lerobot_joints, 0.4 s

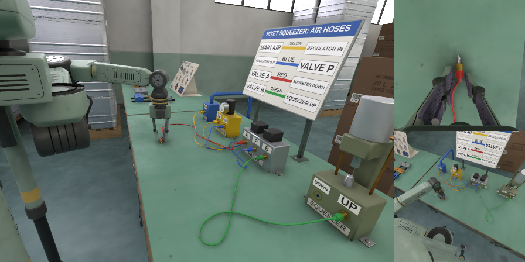R joints -93 106 84 125 73 85 -101, 566 178 21, 0 0 -100, -93 38 0, 23. Torso joints 581. Base. Camera 246 -564 382, 52 76 -38, 83 -55 4
{"j1.pos": -92.6, "j2.pos": 106.4, "j3.pos": 83.8, "j4.pos": 125.3, "j5.pos": 73.1, "j6.pos": 85.4, "j7.pos": -100.8, "grip.pos": 19, "t1.pos": 580.7, "forward.pos": 0.0, "left.pos": 0.0, "turn_left.pos": 0.0}

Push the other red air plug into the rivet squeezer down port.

{"j1.pos": -92.3, "j2.pos": 106.5, "j3.pos": 84.0, "j4.pos": 125.2, "j5.pos": 73.1, "j6.pos": 85.5, "j7.pos": -100.9, "grip.pos": 0, "t1.pos": 580.7, "forward.pos": 0.2, "left.pos": 0.0, "turn_left.pos": 0.0}
